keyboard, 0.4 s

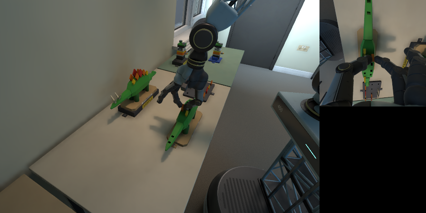R 108 413 549, -10 99 5, -88 -11 46, 3, tips 0 -13 174, 30 94 176, 0 13 177, -30 107 171. Base. Camera 569, 2 61 79, 100 -2 0

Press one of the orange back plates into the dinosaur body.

> d5 r21 w10 thumb 0 -2 -1 middle 0 2 1 ring 0 0 -1
